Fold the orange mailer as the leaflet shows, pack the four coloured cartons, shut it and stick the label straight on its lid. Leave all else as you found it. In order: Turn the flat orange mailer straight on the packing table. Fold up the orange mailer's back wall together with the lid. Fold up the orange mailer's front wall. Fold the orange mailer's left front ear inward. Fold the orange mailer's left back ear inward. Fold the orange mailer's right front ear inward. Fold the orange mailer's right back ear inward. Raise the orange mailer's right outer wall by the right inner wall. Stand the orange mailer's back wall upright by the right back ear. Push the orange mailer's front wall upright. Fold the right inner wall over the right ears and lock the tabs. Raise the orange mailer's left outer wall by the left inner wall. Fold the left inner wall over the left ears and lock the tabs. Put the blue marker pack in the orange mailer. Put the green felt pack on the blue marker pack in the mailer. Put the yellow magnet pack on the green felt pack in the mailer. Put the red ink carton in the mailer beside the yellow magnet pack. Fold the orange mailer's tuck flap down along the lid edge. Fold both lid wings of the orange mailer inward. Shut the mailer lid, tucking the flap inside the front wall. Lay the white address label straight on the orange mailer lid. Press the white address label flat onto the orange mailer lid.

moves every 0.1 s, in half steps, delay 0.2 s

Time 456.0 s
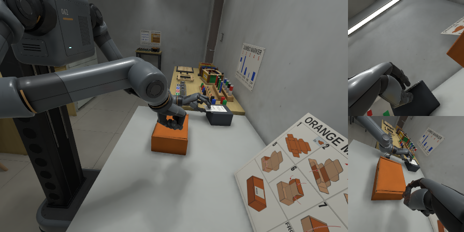C527 R501572365499600499566501575000t535577595i530610621m506540565r487537559e404530317 L553586454587547484453588509012t517468624i525439625m506439625r487459567e427555507

Lt500495500i499505500m500505500
Lt500495500i499506500m500501500
Lt500494500i500501500
Lt500495498i500503498m500504498r500500499
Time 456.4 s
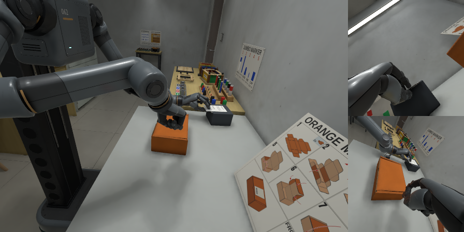C527 R501572365499600499566501575000t535577595i530610621m506540565r487537559e404530317 L553586454587547484453588509003t517463624i524443625m506443625r487459567e427555507

Lt501490496i500506497m500507497r500500497
Lt501489495i499510496m500509496
Lr500500497
Li499508497r500500497
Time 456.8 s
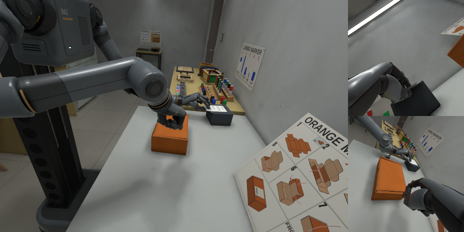C527 R501572365499600499566501575000t535577595i530610621m506540565r487537559e404530317 L553586454587547484454588509000t517460623i524444625m506444625r487459566e427555507

Lm500507497r500500497
Lr500500497
L497502501r500500497
L497500501
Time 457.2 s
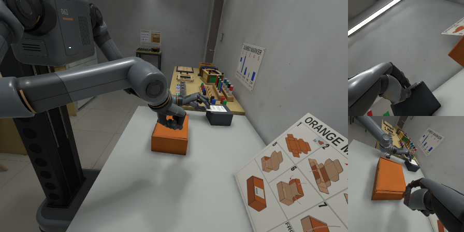C527 R501572365499600499566501575000t535577595i530610621m506540565r487537559e404530317 L553586454587547484454588509000t517459623i524445625m506445625r487459562e427555507

L492494502r500499497
L484482502
L474468500
L468452498t502491497r500499499
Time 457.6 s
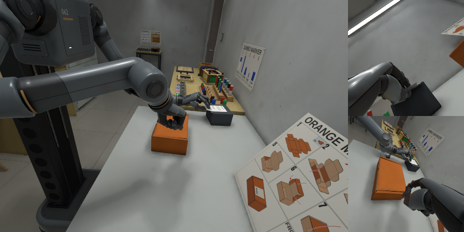C527 R502572365499600499566501575000t535577595i530610621m506540565r487537559e404530317 L553585454587547484454588509000t517459623i524445625m506446624r487459558e426555508

L468438498e465504524
L467426500e471498536
L460430488500502500500
L450446467498504499500
